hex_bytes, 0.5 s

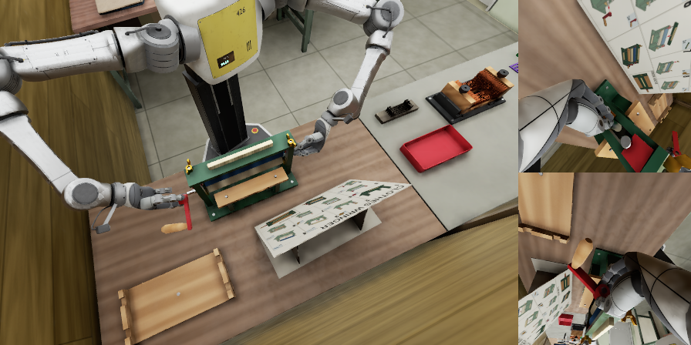R -261 650 241, 98 13 14, -15 96 22, 17, tips 16 35 133, 25 70 135, 6 66 134, -11 47 60. L 95 744 454, -92 0 -39, -13 -94 32, 0, tips 18 -46 134, 25 -56 136, 6 -54 135, -11 -55 131. Base. Camera 1687, -4 90 44, 100 5 0

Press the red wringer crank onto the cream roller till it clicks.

6DDC5E6C08855C75BEFBF7F37FF800800800800800800800800800800800800800800800800FFF800800800800800800800800800800800800800800800
